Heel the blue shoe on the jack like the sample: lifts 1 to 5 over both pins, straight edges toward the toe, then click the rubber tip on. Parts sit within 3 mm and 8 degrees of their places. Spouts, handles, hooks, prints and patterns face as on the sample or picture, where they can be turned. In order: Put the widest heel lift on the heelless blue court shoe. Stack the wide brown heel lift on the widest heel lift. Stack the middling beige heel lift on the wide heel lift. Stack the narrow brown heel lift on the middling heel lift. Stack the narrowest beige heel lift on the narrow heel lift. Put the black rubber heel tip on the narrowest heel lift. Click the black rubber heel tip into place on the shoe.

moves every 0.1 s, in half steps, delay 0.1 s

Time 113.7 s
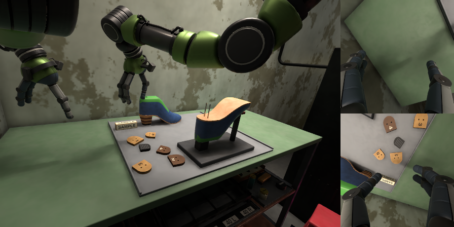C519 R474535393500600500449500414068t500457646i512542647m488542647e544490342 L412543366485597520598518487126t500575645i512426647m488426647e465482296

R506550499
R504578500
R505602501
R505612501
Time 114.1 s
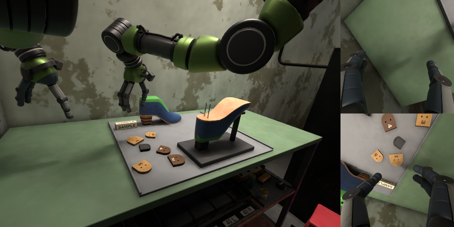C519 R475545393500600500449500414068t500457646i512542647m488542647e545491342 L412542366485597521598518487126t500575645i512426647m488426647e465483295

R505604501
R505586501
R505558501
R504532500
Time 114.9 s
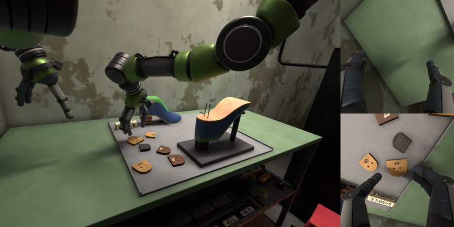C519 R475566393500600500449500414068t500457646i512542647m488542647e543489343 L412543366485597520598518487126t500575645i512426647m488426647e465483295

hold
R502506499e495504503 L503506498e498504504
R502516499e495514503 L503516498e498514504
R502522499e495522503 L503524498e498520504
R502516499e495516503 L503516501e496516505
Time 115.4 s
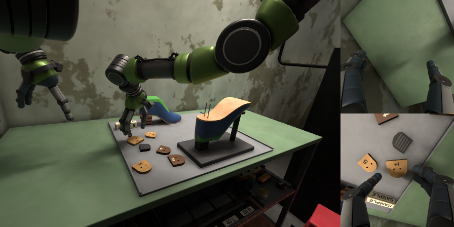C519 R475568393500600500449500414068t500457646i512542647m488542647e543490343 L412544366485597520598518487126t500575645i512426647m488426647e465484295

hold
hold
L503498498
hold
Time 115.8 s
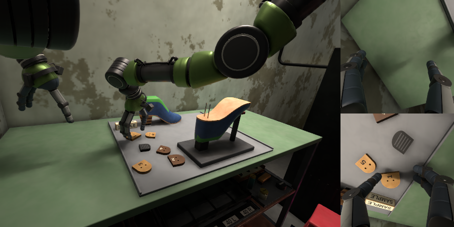C519 R475569393500600500449500414068t500457646i512542647m488542647e543493343 L412546367485597520598518487126t500575645i512426647m488426647e465486295

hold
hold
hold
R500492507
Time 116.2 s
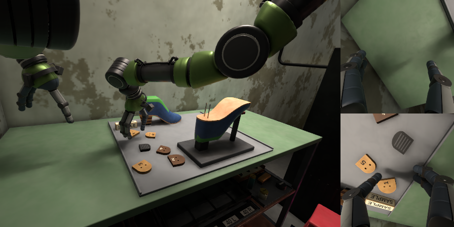C519 R475569393500600500449500414068t500457646i512542647m488542647e543493343 L412546366485597520598518487126t500575645i512426647m488426647e465486295

R496484516
R489458537500496500500
R482436552500492500500
R478426560500490500500
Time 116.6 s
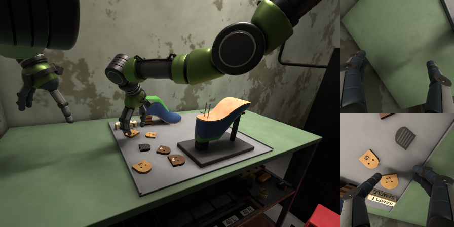C519 R474565397500600500450500414068t500457646i512542647m488542647e542492345 L412546366485597521598518487126t500575645i512426647m488426647e465486295

R478430557500490500500
R485452541
R494472525
R499486510
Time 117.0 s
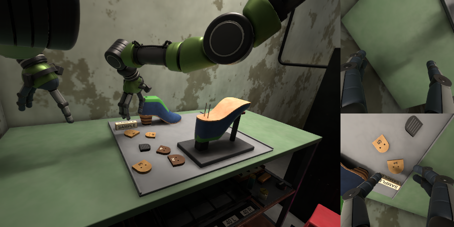C519 R470555406500600499454500411068t500457646i512542647m488542647e538487350 L412546366485597520598518487126t500575645i512426647m488426647e465486295

R502494503
hold
hold
hold
R503508501e497506502 L502508499e496504505
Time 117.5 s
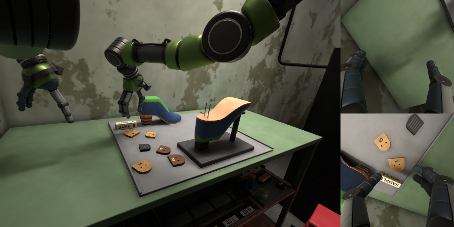C519 R470554407500600500454500411068t500457646i512542647m488542647e537486351 L412546366485597520598518487126t500575645i512426647m488426647e465486295

R503524498e497522502 L502524499e496520505
R503544498e497538502 L503544498e496536505
R503556498e495544503 L503556498e496544505
R503560501e495544503 L503560501e496546505
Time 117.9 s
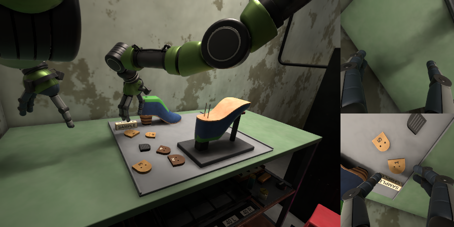C519 R470558407500600500454500411068t500457646i512542647m488542647e537489351 L412550366485597520598518487126t500575645i512426647m488426647e464490295

R503554501e495546503 L503554501e496546505
R502540499e497550502 L502540499e498548504
R502522499e498534501 L503522498e498534504
hold
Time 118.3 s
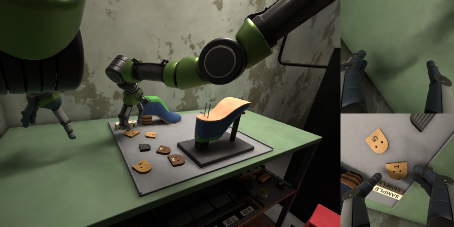C519 R470568407500600500454500411068t500457646i512542647m488542647e537498351 L412560367485597520598518487126t500575645i512426647m488426647e464499296

hold
hold
R503510501
R500522504500498500500
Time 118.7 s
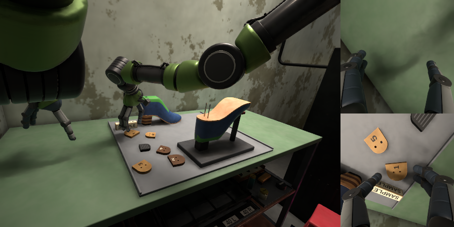C519 R470569407500600500454500411068t500457646i512542647m488542647e537501351 L412561366485597520598518487126t500575645i512426647m488426647e465501295

R500534504
R500538504
R503538501
R503530501
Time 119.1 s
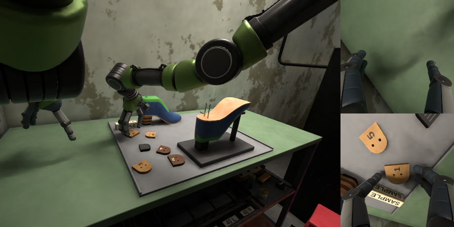C519 R469575408500600500455500411068t500457646i512542647m488542647e536499352 L412561366485597520598518487126t500575645i512426647m488426647e465501295

R502522499
R503516498
R503514498501500502500
hold
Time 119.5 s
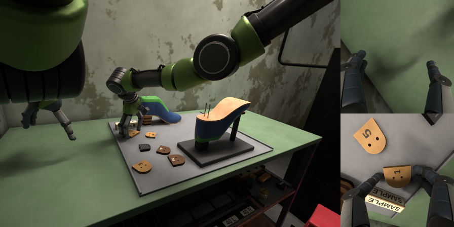C519 R469578408500600500455500411068t500457645i512542646m488542646e534496353 L413561366485597521598518487126t500575645i512426647m488426647e465501295

hold
hold
R503510498t500509500i500491500m500491500
R503506498t500502500i500498500m500498500
Rt500506500i500496500m500496500
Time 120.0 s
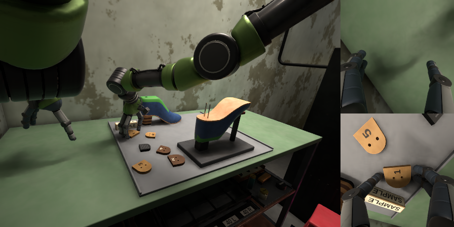C519 R469578408500600500455500411068t500457645i512542646m488542646e534496353 L413561366485597521598518487126t500575645i512426647m488426647e464501296

Rt500509499i500493500m500493500
Rt500510499i500492500
Rt500510499i500492500m500492500
R506506499500500500500t500508499i500491499m500491499
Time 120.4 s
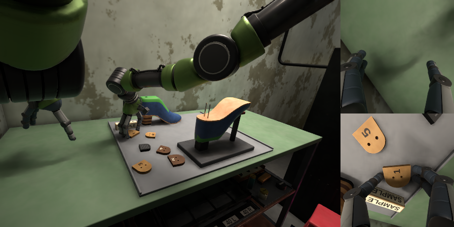C519 R469578408500600500455499411059t500463645i512539646m488539646e534497353 L412561366485597521598518487126t500575645i512426647m488426647e464501296

R507506500i500490499m500491499
Rt500507499m500491499
hold
R506502499 L503494501
R507492500e495480503 L503486501e498482504
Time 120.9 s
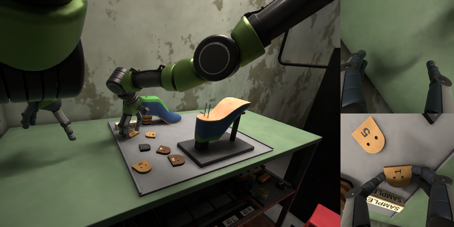C519 R469578408499600499455499411054t500466644i512537646m488537646e534497353 L412561366485597521598518487126t500575645i512426647m488426647e464501296

R507478500e495464503 L503470501e498466504
R506456499e495450503 L502454499e497452502
R505440497e498448501 L503440498e497446502
R504434495e500448500 L504434495e497444502
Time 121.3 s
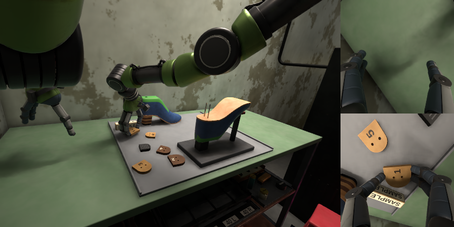C519 R469574408500600499455499411053t500466645i512536646m488536646e534493353 L412556367485597520598518487126t500575645i512426647m488426647e465497296

R503438498e497444502 L503438498e496444505
R502444499e495442503 L502446499e496444505
R503446501e493442504 L503450501e496444505
R503448501e495442503 L503448501e496444505
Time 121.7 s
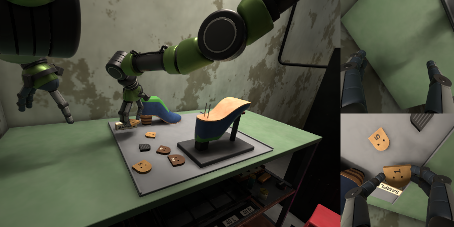C519 R469563408500600500455499411053t500466645i512536646m488536646e535485352 L412546366485597520598518487126t500575645i512426647m488426647e465489295

R504448500e495442503 L504448500e498444504
R505448497e495442503 L503446498e498444504
R503446498e493440504 L503448498e496442505
R503446498e493440504 L502446499e496442505
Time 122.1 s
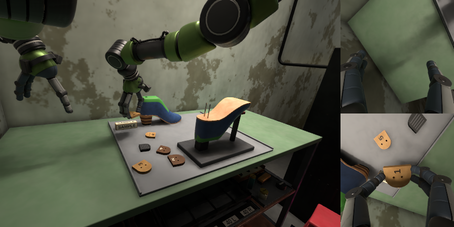C519 R469555408500600500455499411053t500465645i512536646m488536646e535476352 L412537366485597520598518487126t500575645i512426647m488426647e465480295

R503446498e493440504 L502448499e496442505
R503454498e491436505 L502454499e496442505
R503468498e488442507 L503468498e496452505
hold
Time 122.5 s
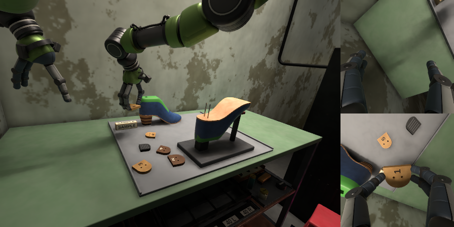C519 R469547408500600500455499411053t500465645i512536646m488536646e535467352 L412529366485597520598518487126t500575645i512426647m488426647e465471295

hold
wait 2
R504496500
hold
hold
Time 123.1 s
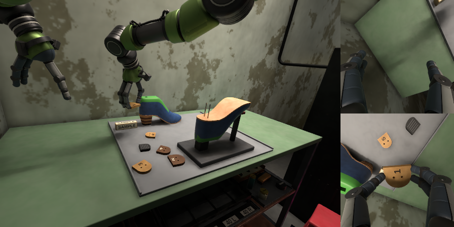C519 R469545408500600500455499411053t500465645i512536646m488536646e534463353 L412528366485597520598518487126t500575645i512426647m488426647e465468295

R508494498
R513490495
R528480488502498503500
R547468481504496507500
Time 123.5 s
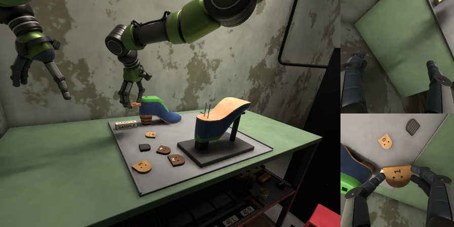C519 R470545408500600500455499411053t500465645i512536646m488536646e535464352 L412528366485597520598518487126t500575645i512426647m488426647e465468295

R564464474512490516500
R571462471522482524500
R577464468531474533500
R578466467540466539500
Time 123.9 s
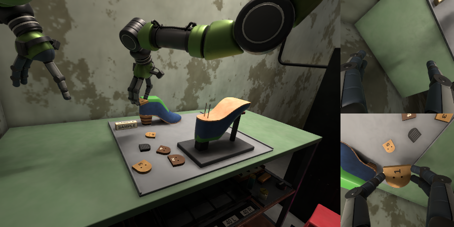C519 R479539404489599508462503408053t500465645i512536646m488536646e552480343 L412527366485597520598518487126t500575645i512426647m488426647e465468295

R582468465547460540500
R585468463551456535500
R590468460547450521500
R595468457540448501500
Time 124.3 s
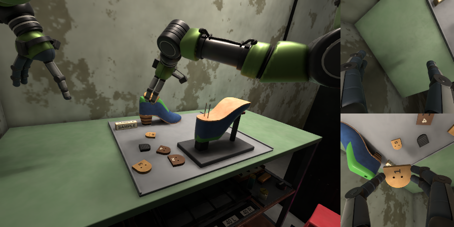C519 R493533399465589528482522404053t500465645i512536646m488536646e582492327 L412527366485597520598518487126t500575645i512426647m488426647e465468295

R593470461525448483500
R584474466509452469500
R574478472494456459500
R566482474483458452500
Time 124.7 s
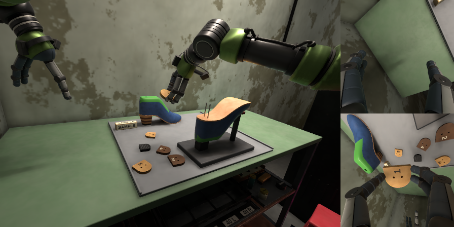C519 R508529392465589528514535407053t500465645i512536646m488536646e603493315 L413527366485597520598518487126t500575645i512426647m488426647e464467296

R566482474474460448500
R571484471469462448500
R577486468472468456500
R579490469477476469500
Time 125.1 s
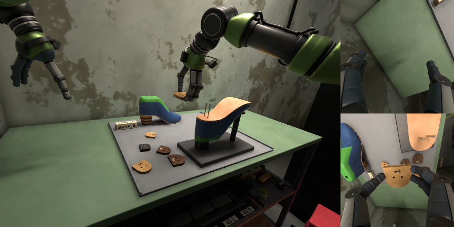C519 R519526388486598511539516409053t500465645i512536646m488536646e601493315 L412527366485597520598518487126t500575645i512426647m488426647e464467296

R568492473484486481500
R547496481
R526496489
hold
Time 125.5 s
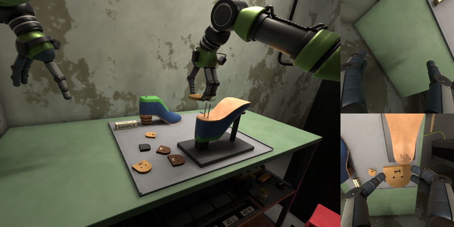C519 R531525383499600499550500413053t500465645i512536646m488536646e603493313 L413527366485597520598518487126t500575645i512426647m488426647e464467295

hold
hold
hold
R501500497
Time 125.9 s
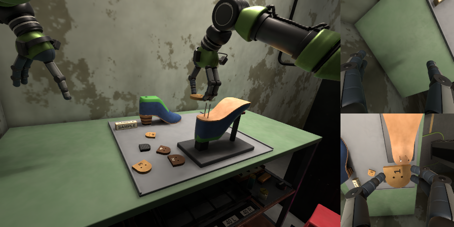C519 R532525383500600499550499413053t500465645i512536646m488536646e603493313 L412527366485597520598518487126t500575645i512426647m488426647e464467296

hold
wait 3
R509498499
R518498499
R528500497
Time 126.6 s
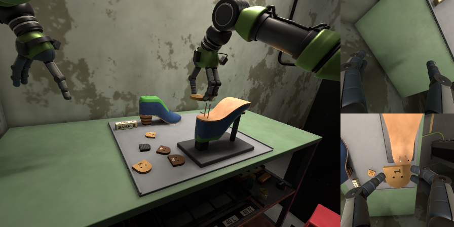C519 R532525383500600499550499413053t500465645i512536646m488536646e603493313 L412527366485597520598518487126t500575645i512426647m488426647e464467296

R535502496503500501500
R537504496
R535504496
R526506496
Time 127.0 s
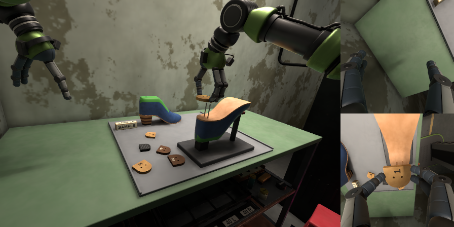C519 R538526382500600500550500413053t500465645i512536646m488536646e606492309 L412527366485597520598518487126t500575645i512426647m488426647e464467296

R518508499
R511508498
R506508499
R503508498
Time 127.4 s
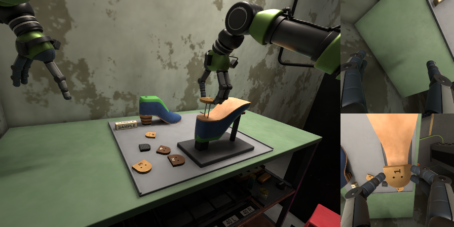C519 R541527382500600500550500413053t500465645i512536646m488536646e608492306 L412527366485597520598518487126t500575645i512426647m488426647e464467296

R502508499
R502508499
R502506499
R502506499
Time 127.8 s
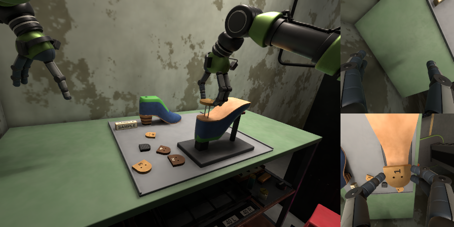C519 R541529382500600500550500413053t500465645i512536646m488536646e609491306 L412527366485597520598518487126t500575645i512426647m488426647e464467296

R502506499
hold
hold
hold
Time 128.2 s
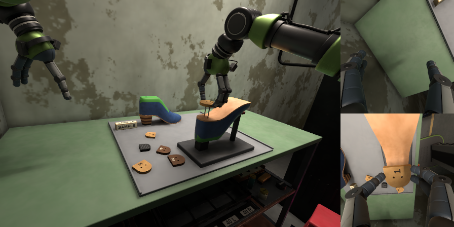C519 R541530382500600500550500413053t500465645i512536646m488536646e609491306 L412527366485597520598518487126t500575645i512426647m488426647e464467296

R501506497
R501512497
R502522499
R502528499
R502532499
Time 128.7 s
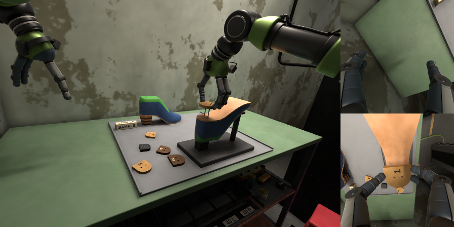C519 R541532382500600500550500413053t500465645i512536646m488536646e609491305 L412527366485597520598518487126t500575645i512426647m488426647e464467296

R502532499
R503532498
R503530498
R502524499
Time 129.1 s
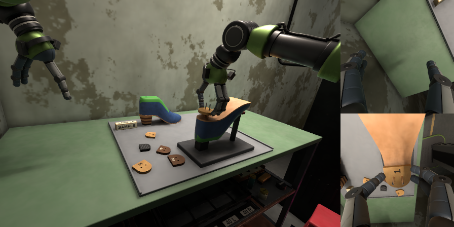C519 R541537382500600500550500413053t500465645i512536646m488536646e610491305 L412527366485597520598518487126t500575645i512426647m488426647e464467296

R502516499
hold
Rt500506499i500495500m500495500
R502500499t500502500i500498500m500498500
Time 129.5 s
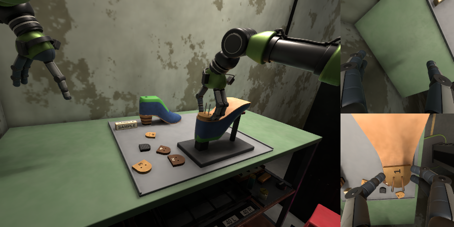C519 R541541382500600500550500413053t500465645i512536646m488535646e610491305 L412527366485597520598518487126t500575645i512426647m488426647e464467296

Rt500499500i500501500m500501500
Rt500498500i500502500m500502500
Rt500497500i500503500m500503500
Rt500497500i500503500m500503500
Ri500502500m500502500
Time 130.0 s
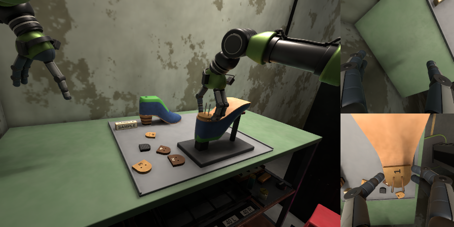C519 R541541382500600500550500413060t500462645i512539646m488538646e610491304 L412527366485597520598518487126t500575645i512426647m488426647e464467296

Rt500497500
Rm500501500
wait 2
R501490497
R496476498t500501500i500499500m500499500
R478448494t500501501
